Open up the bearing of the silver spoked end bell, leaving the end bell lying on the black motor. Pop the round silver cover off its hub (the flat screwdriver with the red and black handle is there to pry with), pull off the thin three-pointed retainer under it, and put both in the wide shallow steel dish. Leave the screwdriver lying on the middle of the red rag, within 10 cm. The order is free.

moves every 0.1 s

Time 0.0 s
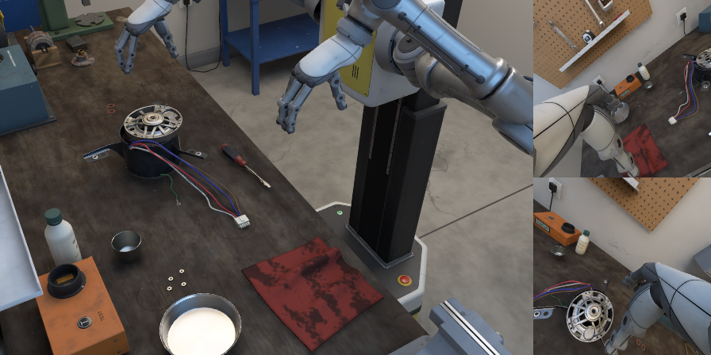C541 R434667545500600500413500450104t509490633i525612635m507613635r489613631e436641642 L523649466500600500587500549104t509510633i525388635m506387635r489387631e614638444

R501499502 L501499502
R508505501500499499500t501503501i500497501m500496500r500496500
R519515499501499497500t501507501i500493501m500493500r500493500
R530524497501498495500t502510500i500490500m500490500r500490500
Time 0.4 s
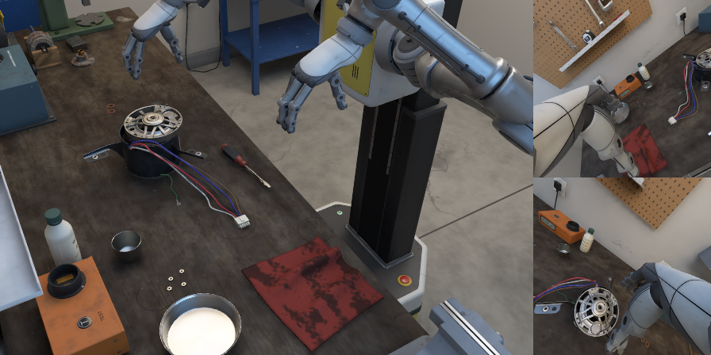C541 R439671544503600501414503449096t509495634i525607636m506608635r489608631e436642642 L523649466500600500587500550104t509510633i525388635m506387635r489387631e614638444

R536529495501497494500t502511500i500490500m500489500r500489500
R539531495502497493500t502509499i500491499m500489500r500489500
R540532495502497492500t501509500i500491500m500489500r500489500
R539531496502497492500t502509500i500490500m500489500r500489500
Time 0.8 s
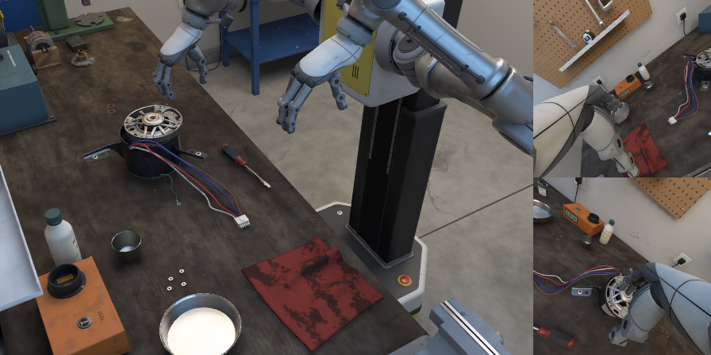C541 R456685542513599504417513446071t512507634i525594636m506594635r489594631e435649635 L523649466500600500587500549104t509510633i525388635m506387635r489387631e614638444

R539531496502497493500t502510500i500490500m500489500r500489500
R539532496502497493500t502511500i500489500m500489500r500489500
R538534495501497493500t502511500i500489500m500489500r500490500
R533536496501497494500t501509501i500495500m500495500r500495500
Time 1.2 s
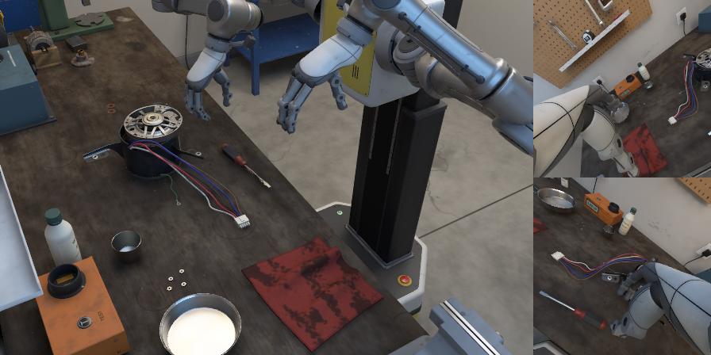C541 R472699539522597507421522443044t514520634i525581636m506580635r489581631e435658627 L523649466500600500587500549104t509510633i525388635m506387635r489387631e614638444

R527539497501498495500t500502500i500495500m500496500r500496500
R518540499501498497500t500502500
R510538500500499498500t500502499i500496499e503527499
R505534501t501511498i500493499m500496499e503523502
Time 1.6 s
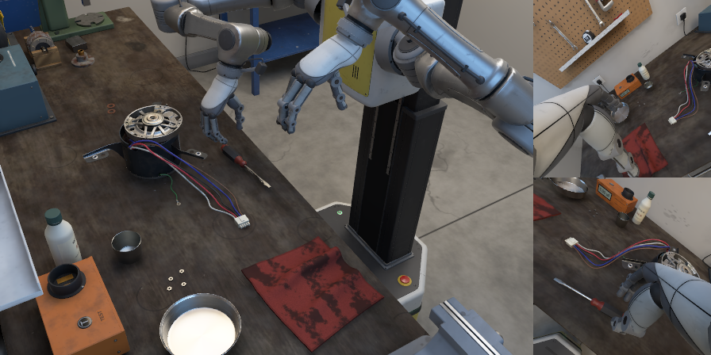C541 R479715539526596509423526441037t514524634i525577635m506578635r489578631e436670624 L523649466500600500587500549104t509510633i525388635m506387635r489387631e614638444

R502528501t500501500i501500500m501500500
R501518501t500504500i500498500m500499500
R501507501t499495501i500504500m500502500
hold
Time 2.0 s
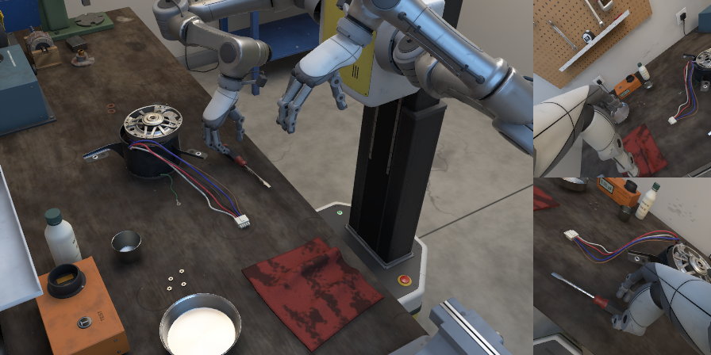C541 R479722538526596509423526441034t515526634i525576635m507577635r489578631e437676624 L523649466500600500587500549104t509510633i525388635m506387635r489387631e614638444

Rm500501500
hold
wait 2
R501499503
hold
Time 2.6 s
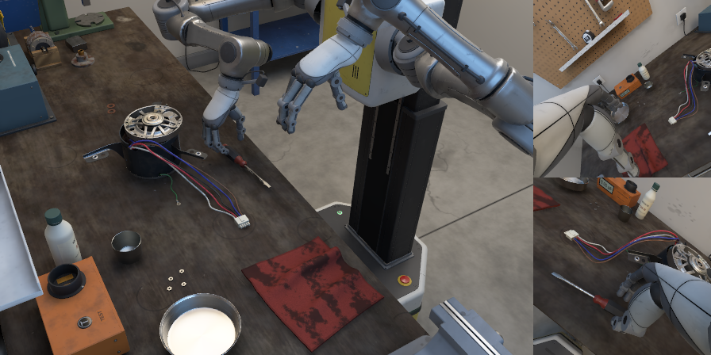C541 R480722539526596509423526441038t514524634i525578635m507578635r489578631e437676624 L523649466500600500587500549104t509510633i525388635m506387635r489387631e614638444

hold
R500500501
R499508500
R498516499500499500500
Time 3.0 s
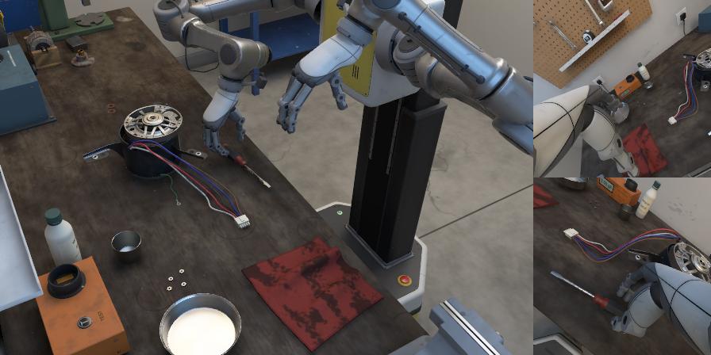C541 R479724538526596509423526441038t514524634i525578635m507578635r489578631e437677625 L523649466500600500587500549104t509510633i525388635m506387635r489387631e614638444

R499518500
R499515501
R500512502
R501508501
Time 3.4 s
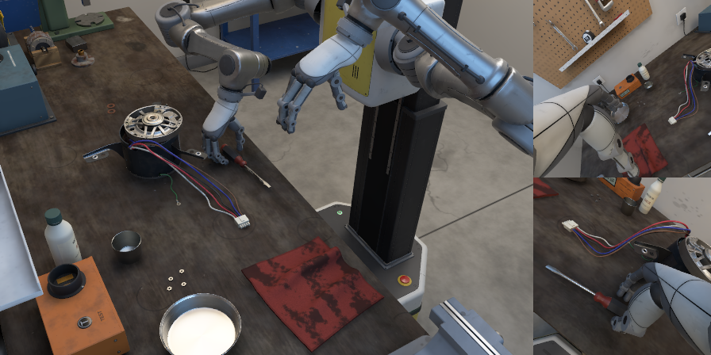C541 R479730538526596509424526441038t514524634i525578635m507577635r489578631e438681626 L523649466500600500587500549104t509510633i525388635m506387635r489387631e614638444

R501504501
Ri500500501
hold
Rm500502502 L500499501
Rt500502500i500500501m500501501r500498500
R502503503t501505500i500497500m500497501r500495500
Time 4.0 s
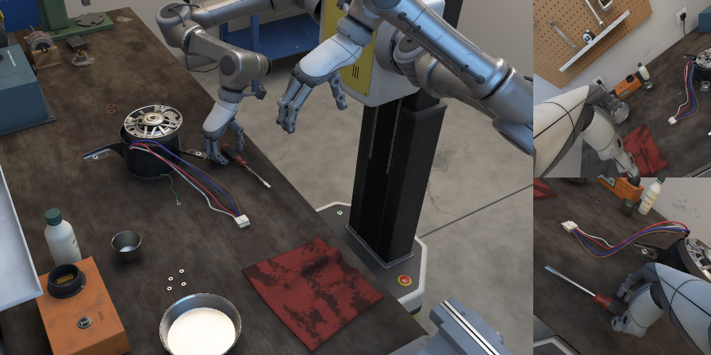C541 R479730538525596508423525441035t514524634i525576635m506576635r489577631e438682625 L523649466500600500587500549104t509510633i525388635m506387635r489387631e614638444

R502502504i500495500m500496500r500495500
Rt501504500i500495500m500496500r500495500
Rt501503500i500495500m500496500r500495500
R501501502t500503500i500496500m500496500r500495500
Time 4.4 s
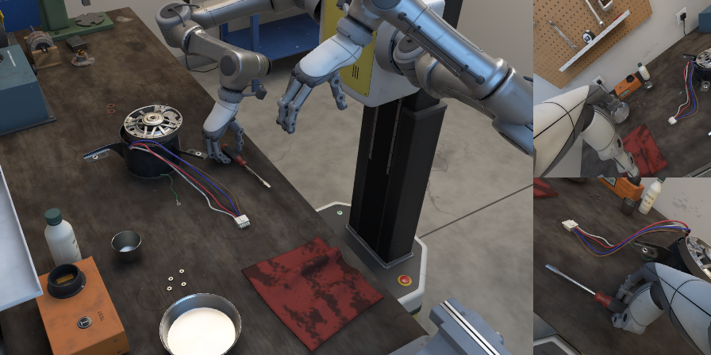C541 R479731538525596508424525441024t515530634i525570635m506570635r489570631e438682626 L523649466500600500587500550104t509510633i525388635m506387635r489387631e614638444

Rt500503500i500495500r500495500
Rt500499500i500496500m500496501r500495500
Ri500501500r500495500
Rm500496500r500500499
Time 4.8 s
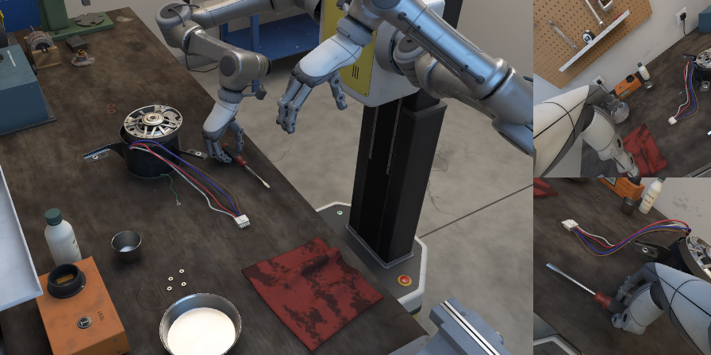C541 R479731538526596509424526441022t515528634i525567635m506566635r489566632e438682626 L523649466500600500587500549104t509510633i525388635m506387635r489387631e614638444

Rt500502500i500499500m500501500r500499500
Rt502518495i499490497m500497498r500497499
Rt504534488i498481494m500492497r500496499
Rt505544480i497476490m499488495r500493498
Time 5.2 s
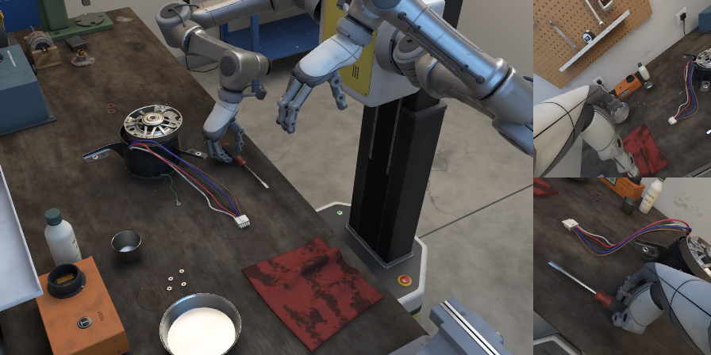C541 R479731539526596509424526441018t515531634i525565635m507565635r489565631e438682626 L523649466500600500587500549104t509510633i525388635m506387635r489387631e614638444

Rt505542481
Rt505542480i497476489m499488494r500494498
Rt505542480r500493498
Rt505542480m500488495
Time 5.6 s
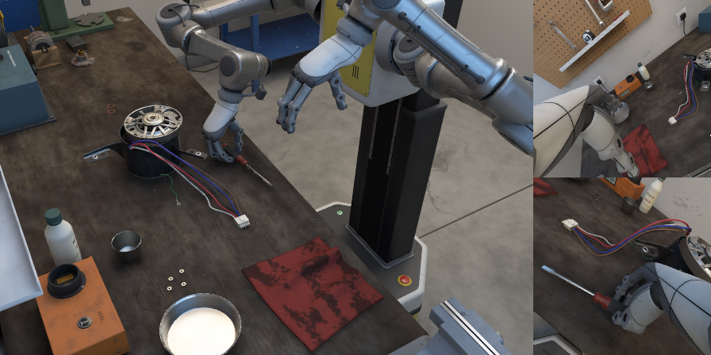C541 R479731539526596509424526441017t515530634i529563634m506564634r489565632e438682626 L523649466500600500587500549104t509510633i525388635m506387635r489387631e614638444

Rt505543479i493479491r500493497 Lt502489503i501492497m500496500r500499500
Rt506544479i492480491m500489496r500492497 Lt507457505i502478489m500482497r499491498
Rt506544479 Lt513421494i503465478m499466490r497476490
Rt505543479i495478490m500489495 Lt518406473i503467475m498457479r495471485
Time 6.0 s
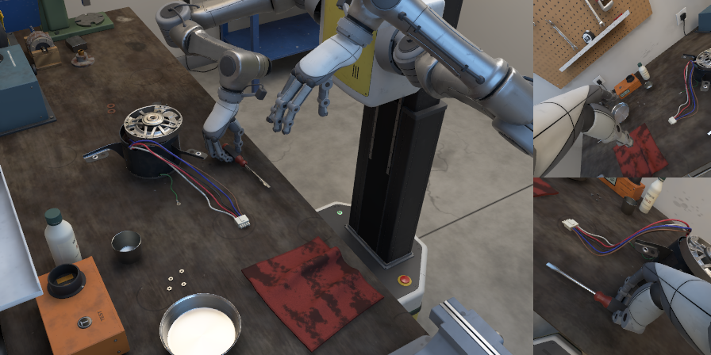C541 R479731539526596509424526441017t515531634i524564635m506564635r488564631e438682626 L523649466500600500587500549077t518455636i527361621m506361630r487370626e614638444

Rt505543480 Lt515427466m498471483r494470479
Rt505542480 Lm499485488
Rt505542480i503476490r500495498 Li500497496m500493493r497490491
Rt505542480m500489495 Lt502493493i500497496m500494495r499495496
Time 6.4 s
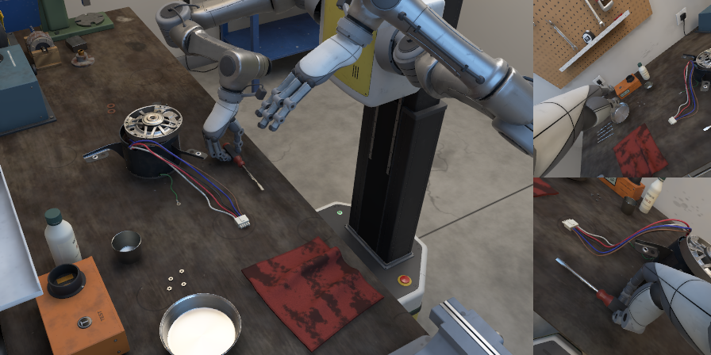C541 R479731539526596509424526441017t515532634i518565635m506564635r488562631e438682626 L523649466500600500587500549041t530399605i529347607m505337613r481346608e614638444

R500497502t504542480 L499501503m500496496r499497497
R497484503t504542480 L491509512499504501500r500498498
R492469505t504542480i503475489 L481518523499508503500m500499498
R484459509t504542480 L474525531499510504500i500498498m500497496
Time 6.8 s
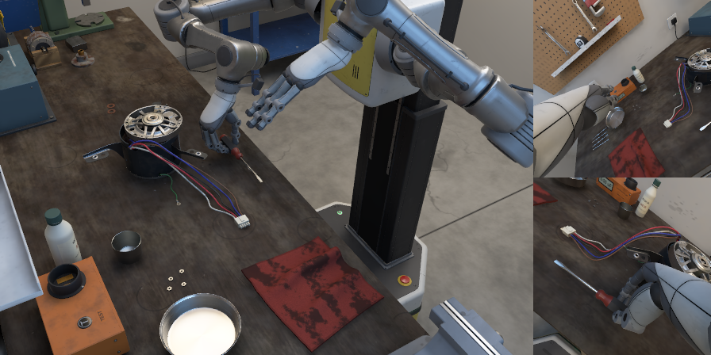C541 R477723540526596509424526441017t515531634i524564635m506564635r488563631e437678627 L517654472498600499590502543038t530395601i528346606m505337613r481343605e609641442

R477457513501500500500t503542480i501476489 L471528535500511505500m500497496
R471459518t503543480i495479491e494464526 L470530537500512505500i501498497
R468464522502500499500t503543479i492482492 L470530536500513505500i501498497
R467470528502500499500t504543479 L470530536499513505500i500500499
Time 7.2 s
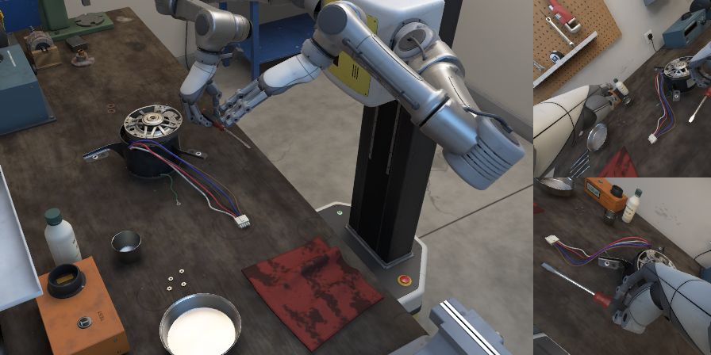C541 R464707547527596510424528441017t515531634i526564635m506564635r488564631e435664638 L504667486491600500596509526039t530395601i529344603m505337614r481343605e594650439

R467476534502500499500t504543479i493480491 L470530536499512505500i500501501m500497496
R467483539502500499500t503542480i497477490 L470530536500512505500
R468487540502500499500t503541480i498476489 L470530536500512505500
R467488540503500499500t503541480 L469531535499512505500
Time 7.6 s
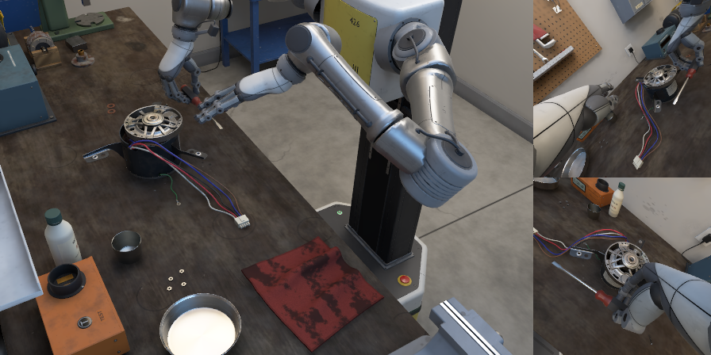C541 R450700563528595513424530442017t516532634i521565635m506564635r488563631e437656657 L491680501485599501598515509038t530395601i529345604m505338614r481343605e578661439

R466488538503500499500t503541480 L470531535499512505500
R461488532503500499500t503541480i502475489 L470531535500513506500
R457488524503500499500t502541481 L470531534500512506500e469536514
R453489516503500499500t502541480 L470531532500512505500e471537516
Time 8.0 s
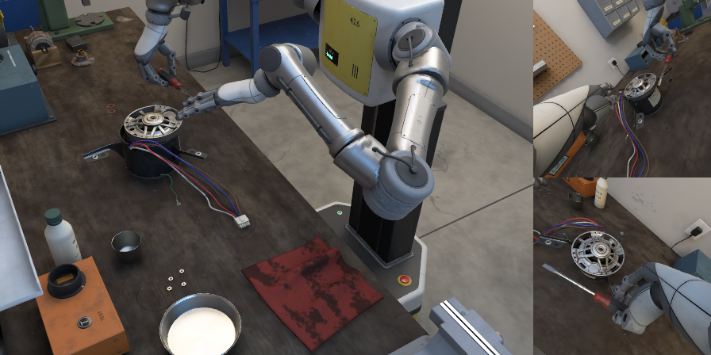C541 R433696576530594517425534443016t515531634i532562635m506564635r488565632e441651671 L477694516479598503597521491038t530395601i529345605m505338614r481343605e563674444

R451490510503500500500t502542480i492481492r501492497 L471532530500511505500e475535517
R451490507503500500500t503543480i490483493 L474533523500508504500e483530514
R454491506503500500500t503543480i491482492 L479532517500505503500
R460493505502500500500t503542480i494478490 L484529510500503502500
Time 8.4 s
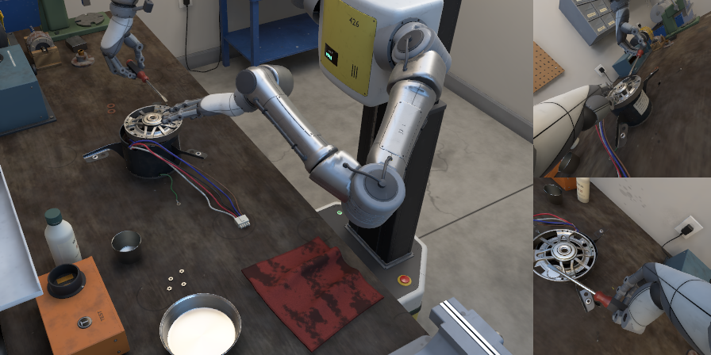C541 R414692579532593520426538444017t515532634i527564635m506564635r489564631e440650669 L467705524476597505595525481038t530395601i529345605m505338614r481343605e554686450

R466497502502500500500t503542480 L488525506
R476504497t503542480 L493519502
R485509493501500501500t503542480 L499516500500500501500
R494507495t503542480 L501514498
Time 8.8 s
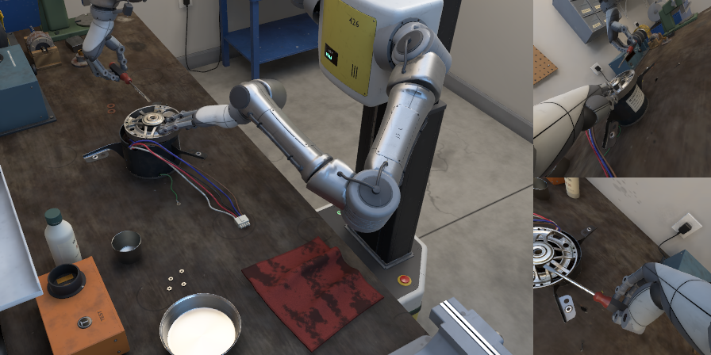C541 R403694579533592522426539445017t515531634i530563635m506564635r489564631e439651664 L464715526475597505595525480038t530395601i529345605m505338614r481343605e553692452

R499502497t503543480 L502514499
Rt503543480 L502514500
Rt503543480i492478489 L502516500m501499498
Rt504542480 L501519500m501499499
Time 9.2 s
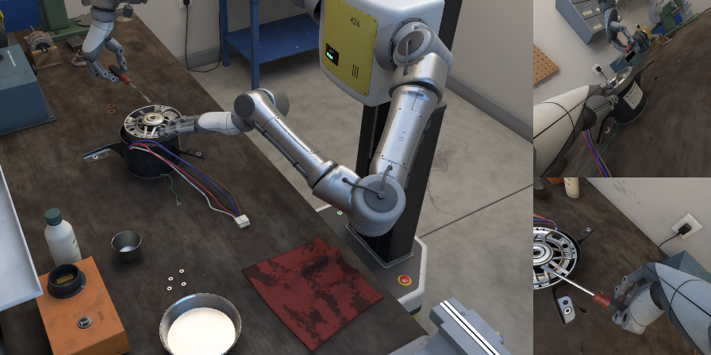C541 R402694578532592522426539445016t515530634i533561634m506564635r489565632e438652663 L464719526471596505593530480042t530395601i529342601m503331607r481339599e556695452

Rt504543480 L501521499r500504505
Rt504544479i488481491 L501523499i500504505m502502502r500505506e501511505
Rt505544479 L500524499i500504506m503503503r500508511
Rt505544479i491479490 L501522500i500507510m503506506r500510514
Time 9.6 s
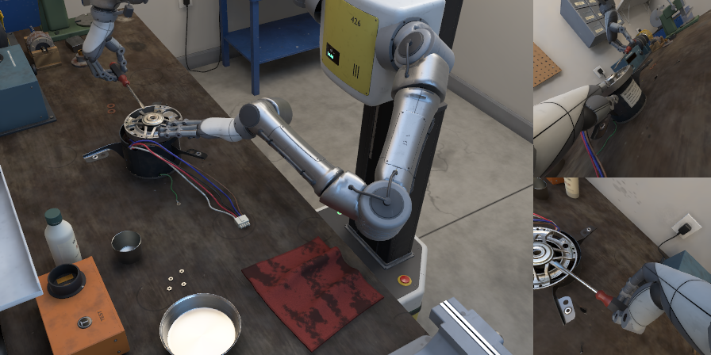C541 R403694578532592522426539445017t515531634i521565635m506564635r489562631e438652663 L464722526466594506592534480047t530395601i529338595m504326599r480335593e560700453

Rt504542480 Lm503508509r500512516
Rt504542480i504477490 Li501509512m503509511r500510514
Rt504542480 Li501511514m503509511r501512516
Rt504542480 Li501512514m503509510r501513516
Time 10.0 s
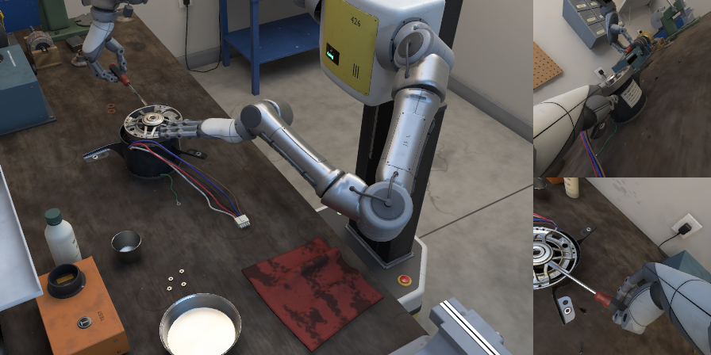C541 R402695578532592522426539445017t515531634i527564635m506564635r489564631e438652663 L463723526464593506591536480046t530395601i529339596m504327600r480335594e561701453

Rt503542480 Lm503509511r501514517
R500502500501500500500t504543480 Lm503509510r501515518
R501508500502501501500t504543480 Li501514517m503513514r501516519
R501511499t504543480 Li501516518m503514515r501518521
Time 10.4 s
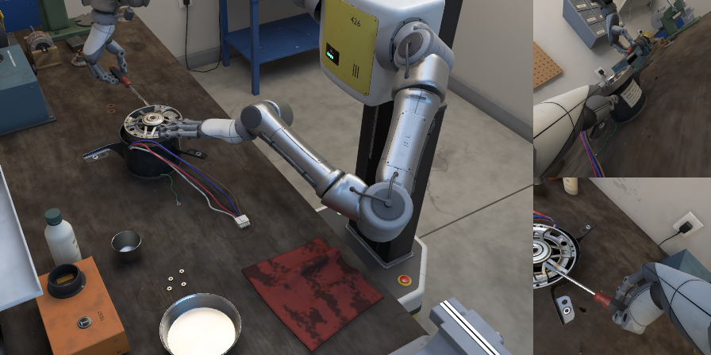C541 R402696578531592523425539446016t515531634i528563635m506564635r489564631e438652662 L463723526464593506591536480046t530395601i529338595m504328600r480335593e561701454

R501510498501500501500t504542480r500492497 Li501517519m503515517r501520522
R502507497t504542480i493478490 Li501518519m504517518r501521523
R503504496t504542480 Li501518519m504515517r501523523
R503501496t504542480 Li501519519m504515517r501523523
